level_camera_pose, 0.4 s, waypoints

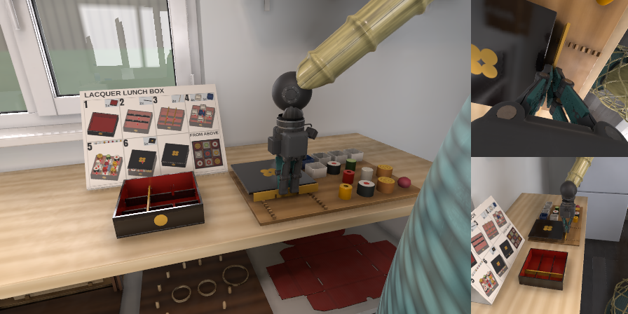R 122 310 590, 0 100 -1, 26 -1 -97, 3. Base. Camera 356, -1 36 93, 100 3 0
R531578398500600499526499403003 B500500500

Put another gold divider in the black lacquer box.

R528564398500600500531500405000
